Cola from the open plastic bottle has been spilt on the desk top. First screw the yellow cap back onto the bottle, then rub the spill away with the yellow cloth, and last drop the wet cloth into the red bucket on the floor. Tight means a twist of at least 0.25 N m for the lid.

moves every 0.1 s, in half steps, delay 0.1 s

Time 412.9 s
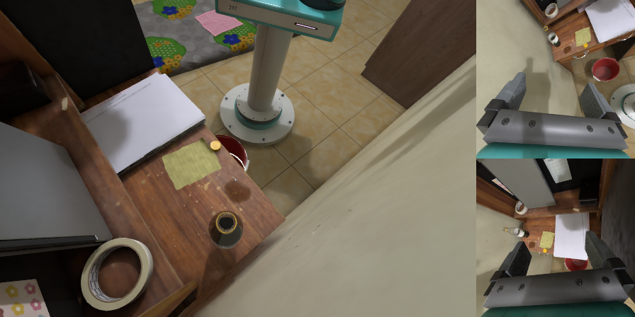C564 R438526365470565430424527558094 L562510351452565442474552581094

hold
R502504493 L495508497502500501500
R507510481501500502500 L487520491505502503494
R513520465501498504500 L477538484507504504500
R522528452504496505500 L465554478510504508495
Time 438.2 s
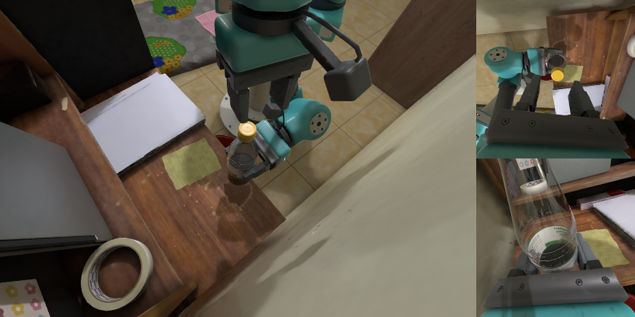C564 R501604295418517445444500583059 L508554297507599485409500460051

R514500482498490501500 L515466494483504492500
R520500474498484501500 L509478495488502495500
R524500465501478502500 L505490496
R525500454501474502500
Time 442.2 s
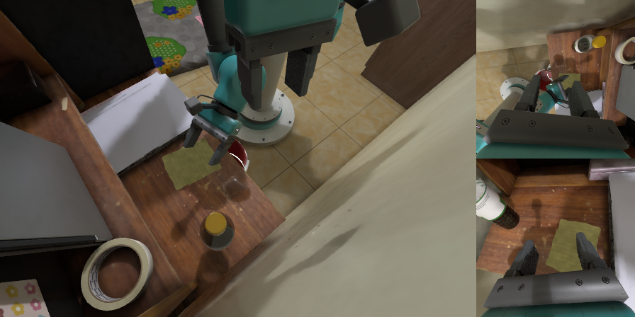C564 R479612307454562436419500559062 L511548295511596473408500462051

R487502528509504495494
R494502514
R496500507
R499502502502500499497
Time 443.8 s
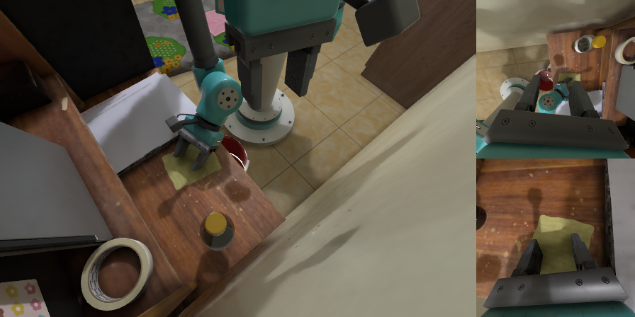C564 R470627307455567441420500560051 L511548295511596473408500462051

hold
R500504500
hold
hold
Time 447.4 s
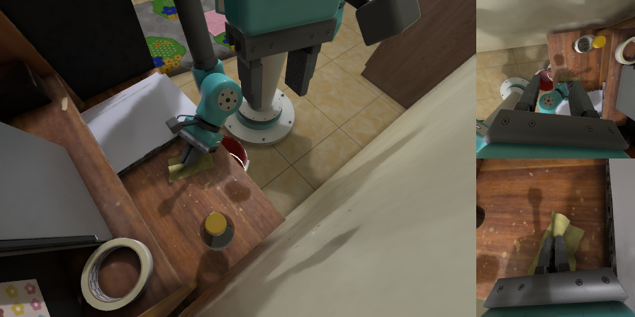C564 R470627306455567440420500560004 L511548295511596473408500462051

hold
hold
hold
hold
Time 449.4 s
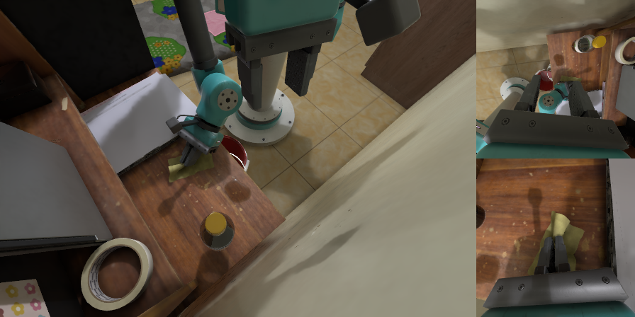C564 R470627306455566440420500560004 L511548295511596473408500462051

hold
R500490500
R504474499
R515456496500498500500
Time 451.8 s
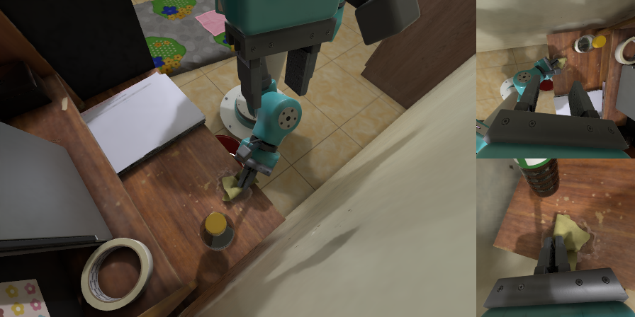C564 R508627290465567435412500547005 L511548295511596473408500462051

R538520440501498498490
R504522478
R465522524
R439524552
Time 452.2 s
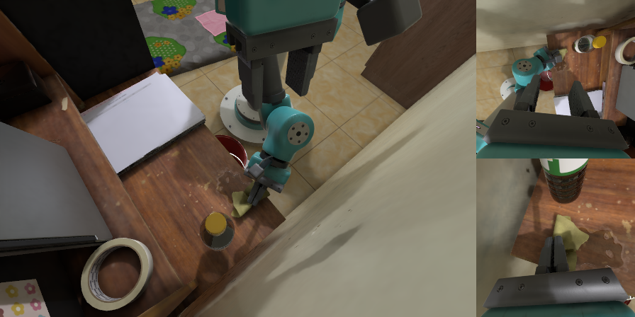C564 R512627282466567434411500546002 L511548295511596473408500462051

R431524560 L500500500
R430526563
R433526558
R469526517
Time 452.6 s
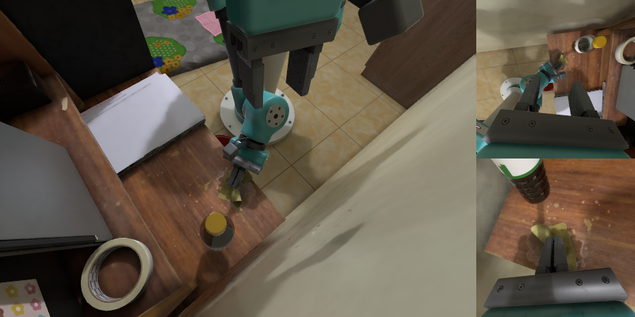C564 R499627293466566433411501546002 L511548295511596473407500462051

R513526465
R538524434
R547522423 L499500498
R547522423
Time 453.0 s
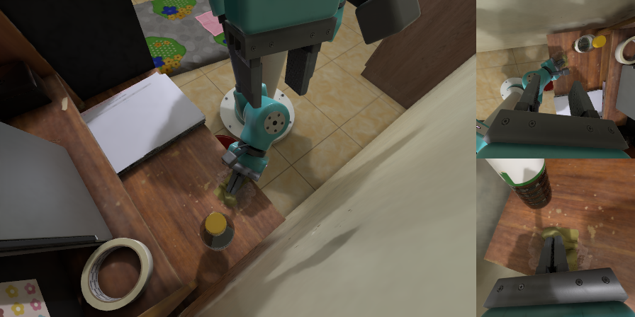C564 R501627286465567435412499547002 L511548295511596473407500462051

R545522428 L500502500
R509522473 L500502500
R470522521
R443524549
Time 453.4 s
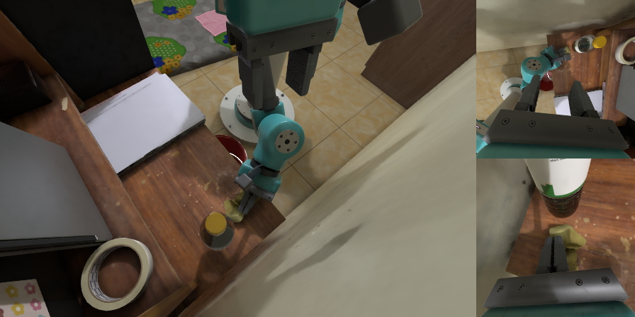C564 R507627277466567434411500546002 L511548295511596473408500462051

R433524560
R432526562 L500500500
R438526554
R472526518
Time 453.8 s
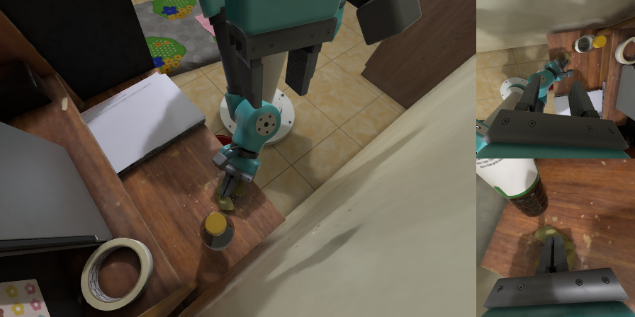C564 R494627288466566433411501546002 L511548295511596473407500462051

R514526475
R540526450
R552524438 L499502498
R554522438
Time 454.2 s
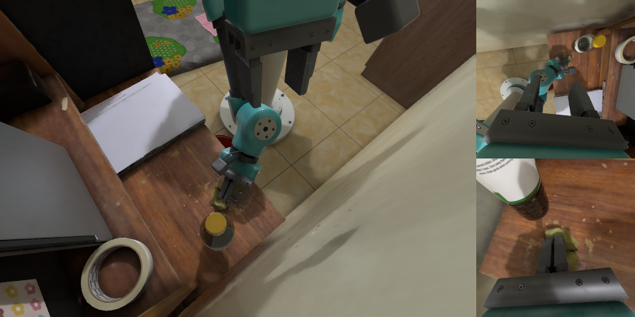C564 R496627283465567435412499547002 L511548296511596473407500462051

R551522445
R520522488
R485524537
R462524566501500498500
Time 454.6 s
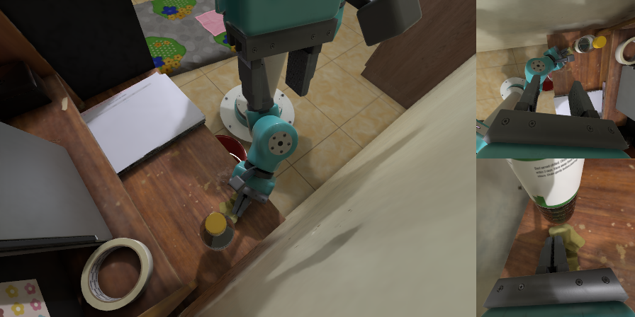C564 R503627276465566434411500547002 L511548295511596473408500462051

R454526575 L500500500
R453526577
R459528571
R493526529
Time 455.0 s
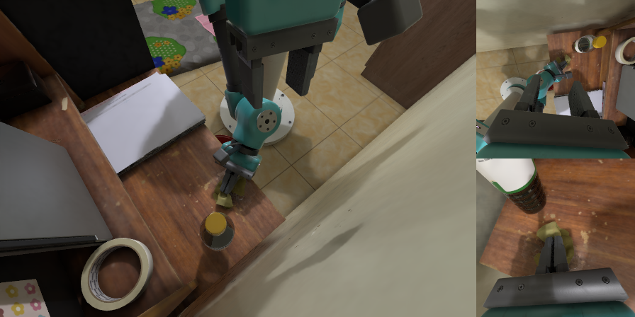C564 R495627290466566433411501546002 L511548295511596473407500462051

R532526481
R562526452
R569524442
R572522439 L499500498
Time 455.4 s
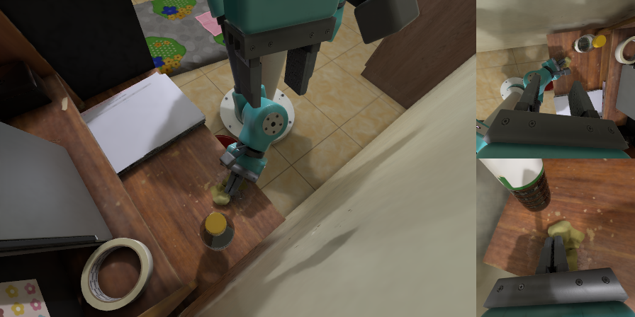C564 R501627286464567435412499547002 L511548296511596473407500462051

R569522442
R546522463
R521522486
L500502500
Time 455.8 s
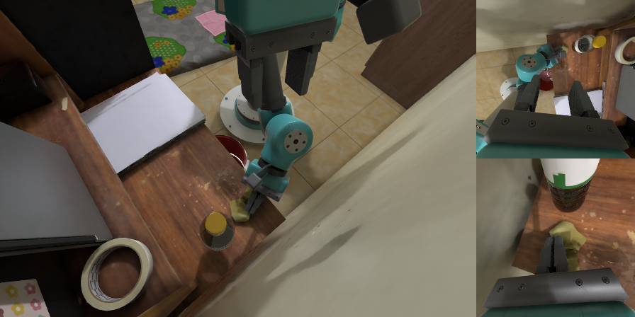C564 R511627277464567435412499547002 L510548295511596473408500462051

R506522498
R504522501
R488524526
R472524555
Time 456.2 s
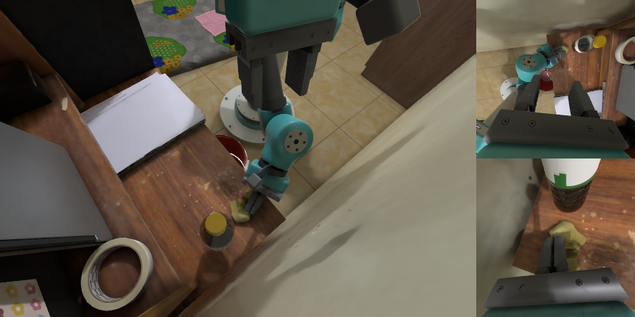C564 R511627277465566434412500547002 L511548295511596473408500462051

R456524574
R451526580 L499500498
R449526580
R455526572
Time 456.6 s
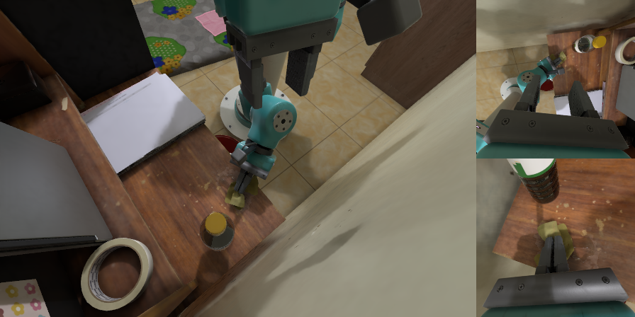C564 R503627291466566433411501546002 L511548295511596473407500462051

R489526534 L500500500
R528526488
R554526462
R563524450
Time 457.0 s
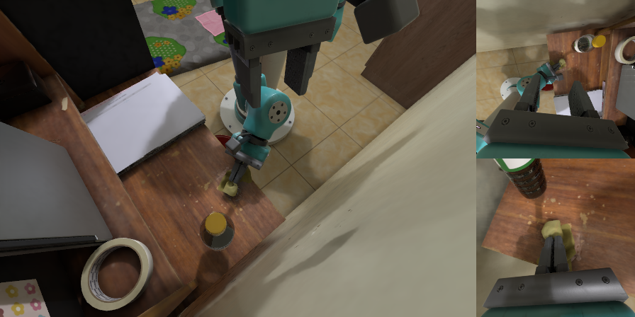C564 R503627294464566434412499548002 L510548296511596473407500462051

R564522447 L499502498
R558522453
R524522487 L498500501
R483522528
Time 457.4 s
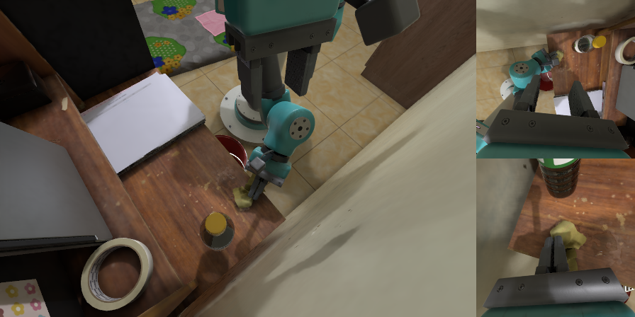C564 R514627285464567435412499547002 L511548295511596473408500462051

R455524549
R445524556
R443524557 L500502500
R448526554
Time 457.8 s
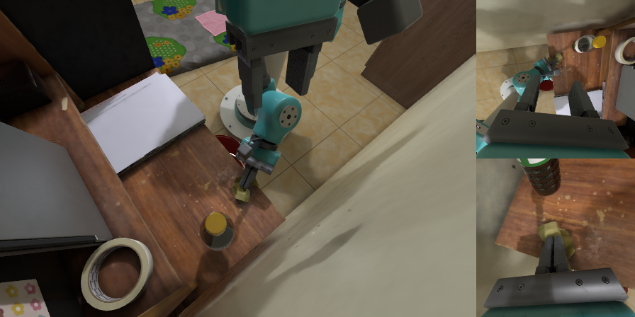C564 R506627294466566433411501546002 L511548295511596473407500462051

R478526512 L501500498
R515524463
R537524432
R547522423 L500500500
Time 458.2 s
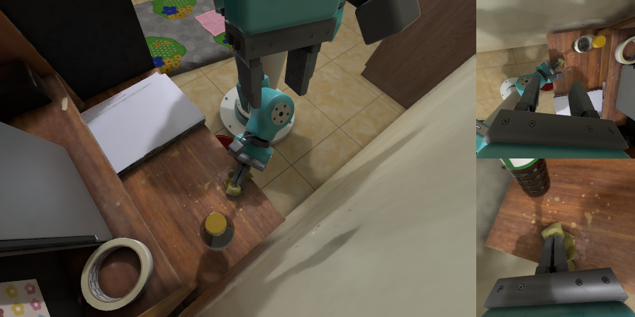C564 R504627292465567435412499547002 L510548295511596473407500462051

R549522422
R545522430
R506522478 L499502498
R461522531
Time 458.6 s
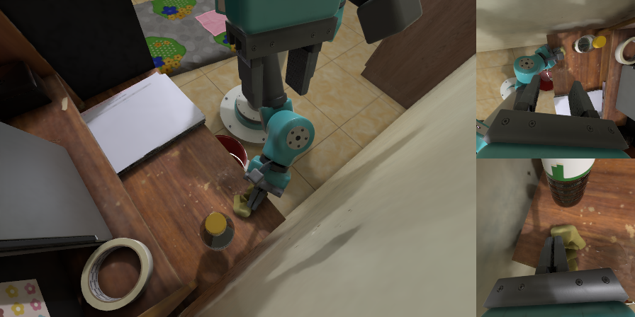C564 R513627278465567435412499547002 L511548295511596473408500462051

R431524560
R422524571 L500500500
R421526575
R427526568
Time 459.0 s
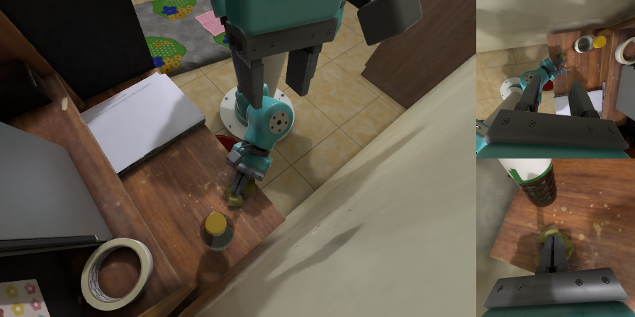C564 R501627290466566433411501546002 L511548295511596473407500462051

R468526519
R514526461
R544524426
R555524414
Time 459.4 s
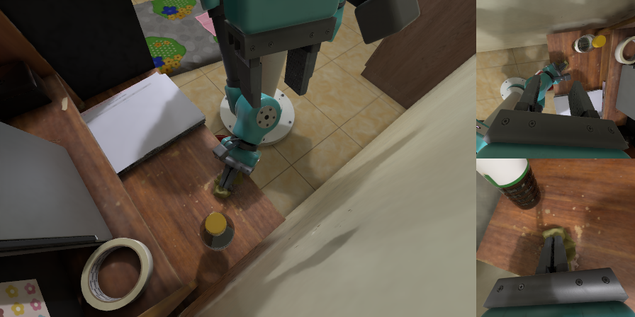C564 R496627290465567435412499547002 L510548296511596473407500462051

R557522414 L499500498
R555522419
R538522448
L500502500
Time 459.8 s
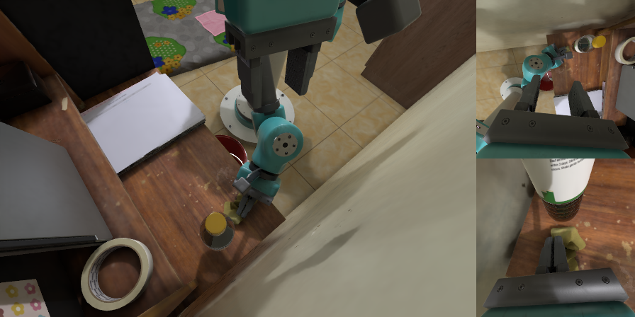C564 R507627273465567435412499547002 L511548295511596473408500462051

R505522495
hold
R500522500
R479522520
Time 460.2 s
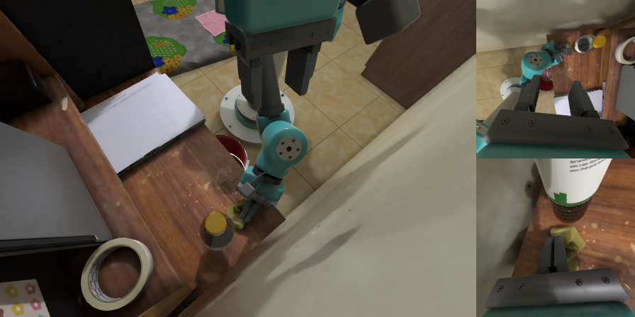C564 R508627272465567435412500547002 L511548296511596473408500462051

R452524544
R433526560 L500500500
R429526565
R429528567 L499500498
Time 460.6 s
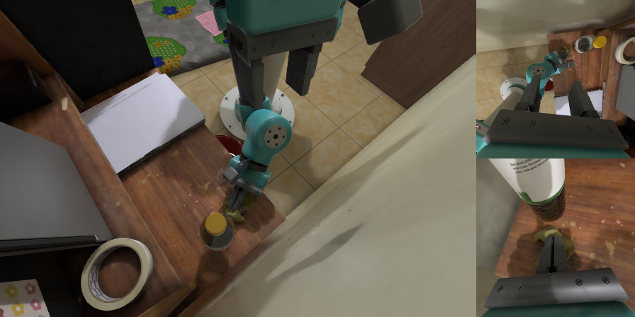C564 R500627280466566433411501546002 L511548295511596473408500462051

R434528562
R472526520
R516526475
R541526445
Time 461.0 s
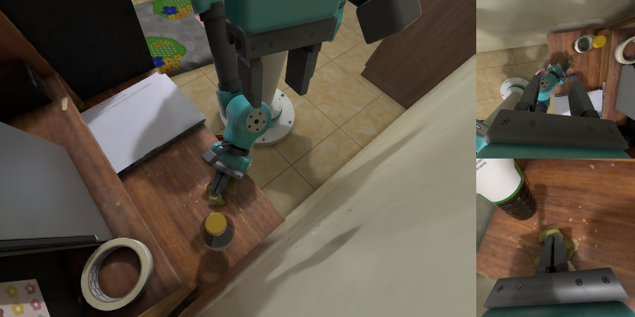C564 R491627288465567434412500547002 L511548295511596473407500462051

R553524436 L500502500
R555522435
R553522442 L499500498
R522524488 L499500498
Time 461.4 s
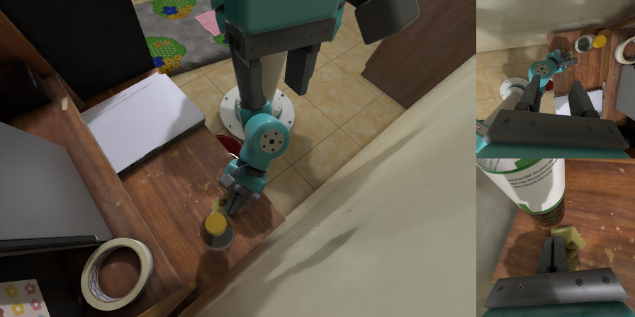C564 R501627275465567435412499547002 L511548295511596473408500462051

R484524540
R459524571
R450526582 L500500500
R447526581
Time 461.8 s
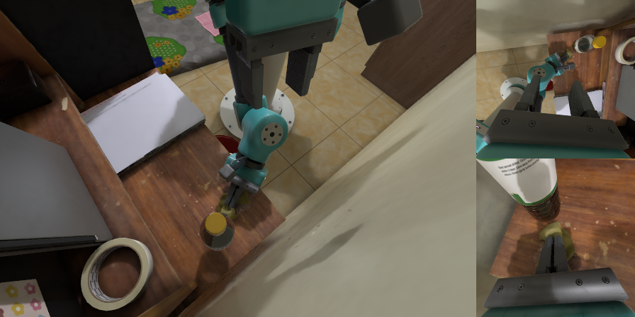C564 R498627282466566433411501546002 L511548295511596473408500462051

R454526575
R493526529
R537526477
R568526444
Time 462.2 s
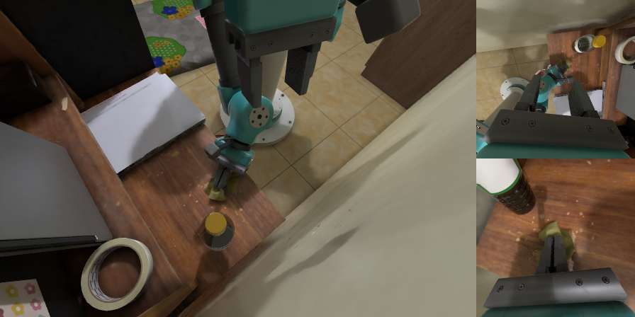C564 R492627291465566434412500547002 L510548296511596473407500462051

R577524433 L499502498
R577522433
R572522439
R532522487 L502500499
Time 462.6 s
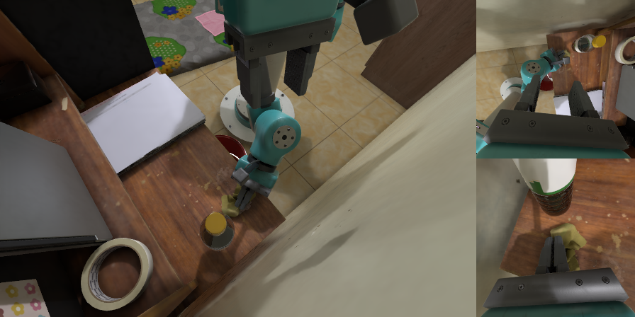C564 R507627277464567435412499547002 L510548295511596473408500462051

R482524546
R453524577
R443526588 L499500498
R442526591
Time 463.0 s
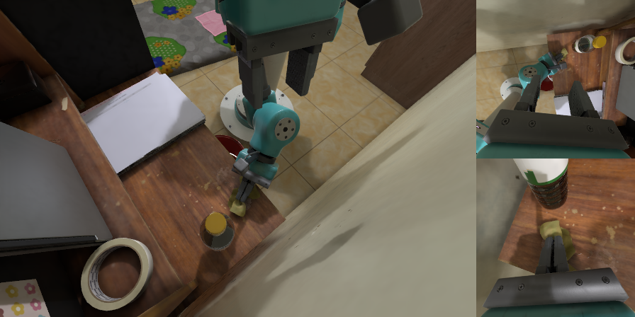C564 R504627286466566433411501546002 L511548295511596473408500462051

R446526585
R485526537
R534526478
R566524447
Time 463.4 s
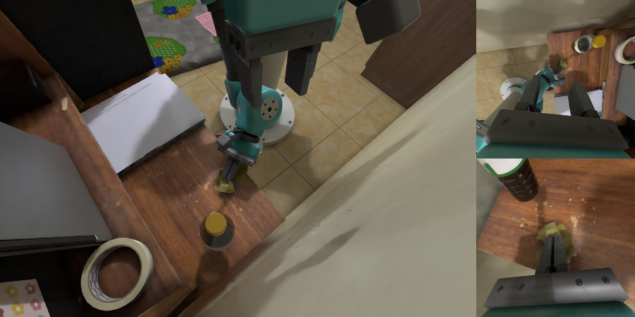C564 R498627297465566434412500547002 L510548295511596473407500462051

R576524436 L500502500
R575522434
R567522440
R530522481
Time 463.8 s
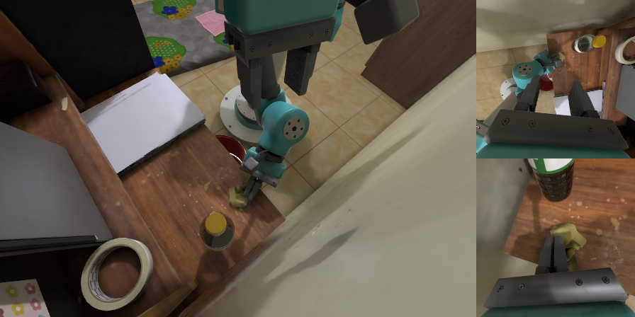C564 R512627283464567435412499547002 L511548296511596473408500462051

R484522531 L499500498
R454524560
R444524569 L500500500
R442526570
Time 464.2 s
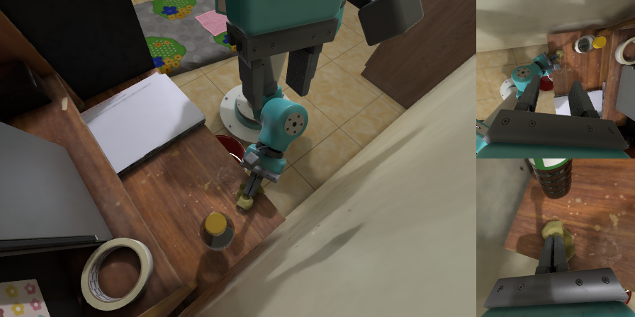C564 R509627289466566433411501546002 L511548295511596473408500462051

R444526567 L500500500
R459526548
hold
R492526510
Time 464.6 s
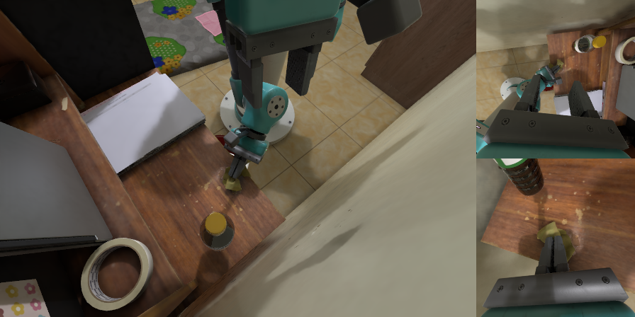C564 R501627299466566433411501546002 L511548295511596473407500462051

hold
R494524508
R492512510
R492496515
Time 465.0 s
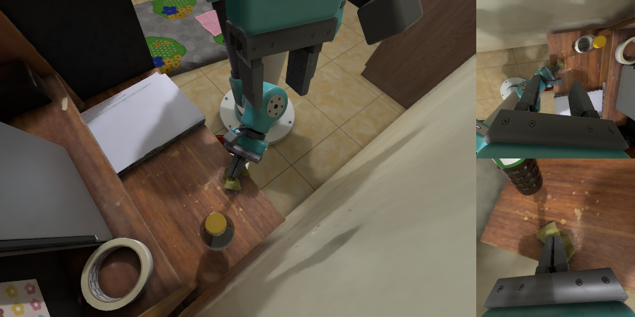C564 R500627299466566433411501547002 L511548295511596473407500462051

R486470525 L498500501
R480446534
R472444555
R462458575502500499500
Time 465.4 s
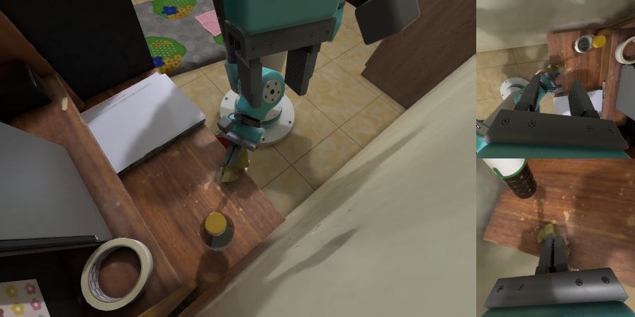C564 R497619306466567434412500547002 L511548295511596473408500462051

R461470577502500501500
R466478567502500501500
R476486548
R482492532502500499500
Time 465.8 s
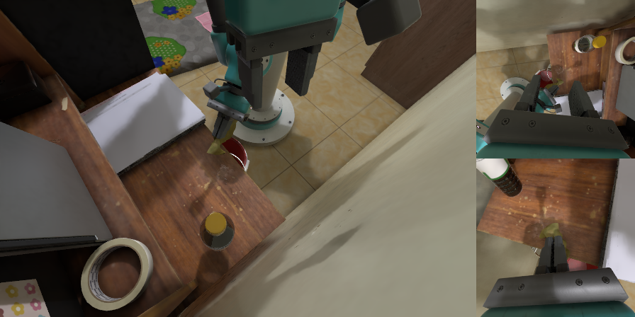C564 R489613321465568435412499547002 L511548295511596473408500462051

R490496517
hold
hold
R500500500
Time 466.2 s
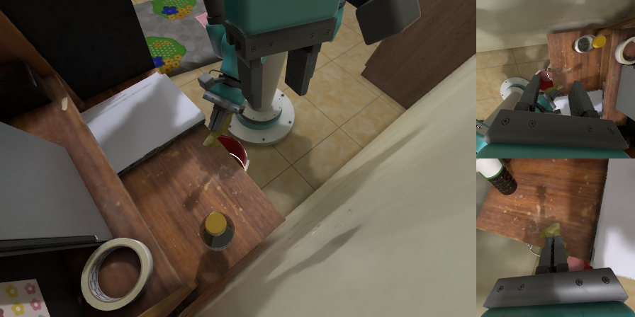C564 R487612324466568436411499547002 L511548295511596473408500462051

hold
hold
hold
hold
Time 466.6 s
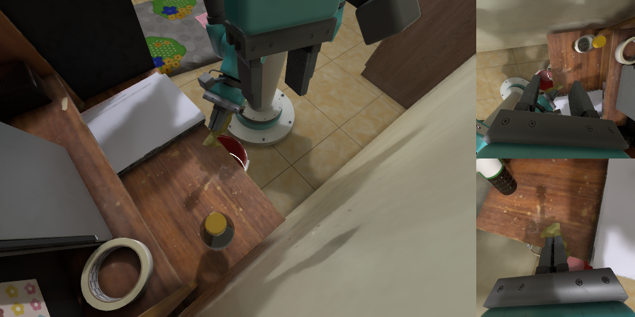C564 R487612324466568436411499547002 L511548295511596473408500462051

hold
hold
hold
hold
